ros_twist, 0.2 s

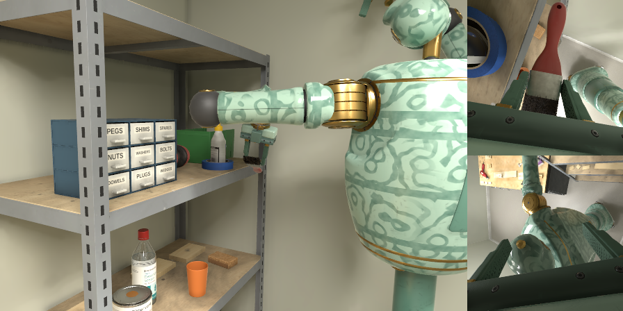R 206 35 958, -31 49 -81, 81 -31 -50, 110. L 414 294 466, 31 1 -95, -55 -82 -19, 50. Camera -659 724 629, 94 -31 -13, -31 -95 2

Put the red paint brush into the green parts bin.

right_twist: {linear: {x: 0.000, y: 0.000, z: 0.000}, angular: {x: 0.00, y: 0.00, z: 0.00}}
right_gripper: {position: 0.110}
left_twist: {linear: {x: 0.110, y: -0.002, z: 0.182}, angular: {x: 0.33, y: -0.16, z: -0.65}}
left_gripper: {position: 0.040}
